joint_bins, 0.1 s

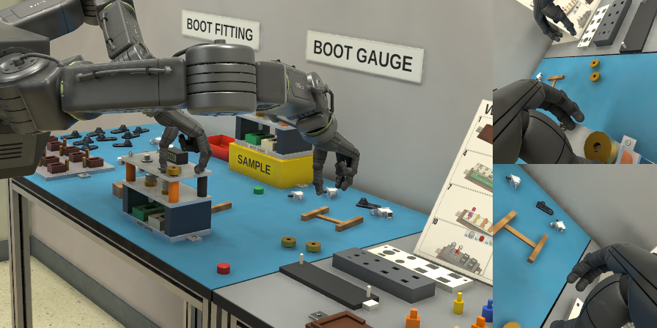R joints 112 60 -122 99 75 -45 41, 583 -299 123, 0 0 -100, 99 12 0, 42, tips 13 12 105, 20 67 105, 5 66 105, -8 33 55, -18 33 50. L joints 113 4 -107 118 63 -65 96, 384 -120 139, 0 0 -100, -88 48 0, 48, tips 21 -2 104, 20 -62 105, 6 -62 105, -8 -33 56, -18 -33 50. Torso joints 653. Base. Camera -338 -1382 549, 54 80 -27, 83 -55 4

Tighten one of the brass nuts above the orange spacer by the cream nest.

128 128 128 128 128 128 128 133 128 128 128 128 128 128 128 128 128 128 128 128 128 128 128 127 123 129 122 130 127 127 126 126 126 128 128 128 128 128 128 128 128 128 128 128 128 128 128 128 128 128
